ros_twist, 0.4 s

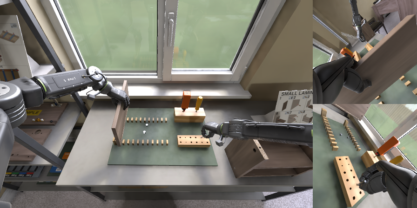R 494 -260 856, 0 0 -100, 87 50 0, 1, tips 12 33 104, 20 46 104, 5 47 104, -8 34 52, -18 33 47. L 585 173 975, 0 1 -100, 1 100 1, 9, tips 13 -29 104, 18 -50 106, 6 -51 105, -11 -53 103, -25 -52 92. Base. Head 0 46. Camera 136 0 1471, 69 0 -72, 0 -100 0

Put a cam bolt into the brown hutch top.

right_twist: {linear: {x: -0.071, y: -0.009, z: 0.181}, angular: {x: 0.00, y: 0.01, z: -0.14}}
right_gripper: {position: 0.000}
right_thumb: {thumb_x: 0.000, thumb_y: 0.000, thumb_z: 0.000}
right_index: {index_x: 0.000, index_y: 0.000, index_z: 0.000}
right_middle: {middle_x: 0.000, middle_y: 0.000, middle_z: 0.000}
right_ring: {ring_x: 0.000, ring_y: 0.000, ring_z: 0.000}
right_little: {little_x: 0.000, little_y: 0.000, little_z: 0.000}
left_twist: {linear: {x: -0.053, y: -0.023, z: 0.178}, angular: {x: 0.00, y: 0.00, z: 0.00}}
left_gripper: {position: 0.000}
left_thumb: {thumb_x: 0.000, thumb_y: 0.000, thumb_z: 0.000}
left_index: {index_x: 0.000, index_y: 0.000, index_z: 0.000}
left_middle: {middle_x: 0.000, middle_y: 0.000, middle_z: 0.000}
left_ring: {ring_x: 0.000, ring_y: 0.000, ring_z: 0.000}
left_little: {little_x: 0.000, little_y: 0.000, little_z: 0.000}
cmd_vel: {linear: {x: 0.000, y: 0.000}, angular: {z: 0.000}}
head: {pan: 0.00, tilt: 0.00}
